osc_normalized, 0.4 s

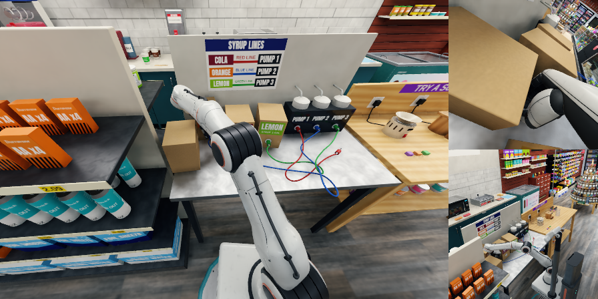R 697 280 62, 8 11 -99, 23 -97 -9, 12, tips 20 49 176, 33 84 178, 10 80 179, -14 60 80, -31 60 72. Base. Camera 23 162 622, 71 4 -70, 6 -100 0

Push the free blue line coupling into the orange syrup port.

[0.046, 0.033, 0.005, -0.002, -0.016, -0.017, 1.00, 0.000, 0.000, 0.000, 0.000, 0.000, 0.000, 0.000, 0.000, 0.000, 0.000, 0.000, 0.000, 0.000, 0.000, 0.000, 0.000, 0.000, 0.000]
